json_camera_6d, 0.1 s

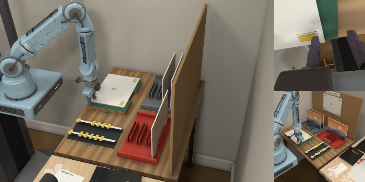R -236 34 1839, 4 80 60, -31 58 -75, 44. Base. Camera 1181, -4 -80 -60
{"arm": {"position": [-0.236, 0.034, 1.839], "rotation": [0.951, 0.155, -0.267, -0.306, 0.581, -0.754], "gripper": 0.044}, "base": [0.000, 0.000, 0.000]}

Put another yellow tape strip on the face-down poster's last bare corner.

{"arm": {"position": [-0.243, 0.061, 1.797], "rotation": [0.951, 0.154, -0.267, -0.306, 0.582, -0.754], "gripper": 0.044}, "base": [0.000, 0.000, 0.000]}
